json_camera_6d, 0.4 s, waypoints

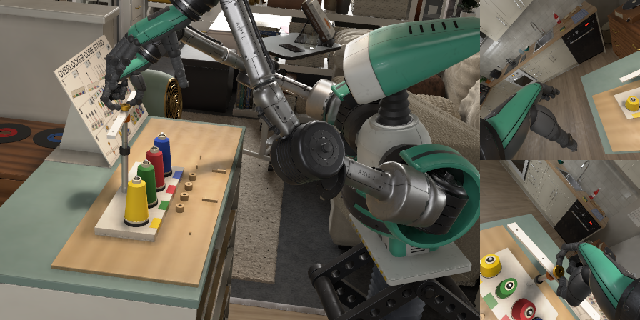R -274 -118 1419, -7 90 42, -97 4 -25, 4, tips 8 33 107, 27 60 107, 7 44 71, -10 42 64, -22 40 58. L -157 -137 1038, -8 90 43, 99 1 17, 96, tips 15 12 123, 21 -106 124, 4 -106 125, -13 -107 122, -28 -104 102. Base. Camera 1627, 8 -90 -43
{"right": {"position": [-0.274, -0.118, 1.419], "rotation": [0.245, 0.425, -0.871, -0.967, 0.040, -0.253], "gripper": 0.004, "thumb": [0.008, 0.033, 0.107], "index": [0.027, 0.060, 0.107], "middle": [0.007, 0.044, 0.071], "ring": [-0.010, 0.042, 0.064], "little": [-0.022, 0.040, 0.058]}, "left": {"position": [-0.157, -0.137, 1.038], "rotation": [-0.149, -0.438, 0.886, 0.986, 0.008, 0.169], "gripper": 0.096, "thumb": [0.015, 0.012, 0.123], "index": [0.021, -0.106, 0.124], "middle": [0.004, -0.106, 0.125], "ring": [-0.013, -0.107, 0.122], "little": [-0.028, -0.104, 0.102]}, "base": [0.000, 0.000, 0.000]}

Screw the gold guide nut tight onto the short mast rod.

{"right": {"position": [-0.274, -0.117, 1.419], "rotation": [0.245, 0.426, -0.871, -0.967, 0.041, -0.252], "gripper": 0.000, "thumb": [0.018, 0.039, 0.103], "index": [0.020, 0.054, 0.103], "middle": [0.007, 0.044, 0.071], "ring": [-0.010, 0.042, 0.064], "little": [-0.022, 0.040, 0.058]}, "left": {"position": [-0.157, -0.137, 1.038], "rotation": [-0.149, -0.438, 0.886, 0.986, 0.008, 0.169], "gripper": 0.096, "thumb": [0.015, 0.012, 0.123], "index": [0.021, -0.106, 0.124], "middle": [0.004, -0.106, 0.125], "ring": [-0.013, -0.107, 0.122], "little": [-0.028, -0.104, 0.102]}, "base": [0.000, 0.000, 0.000]}
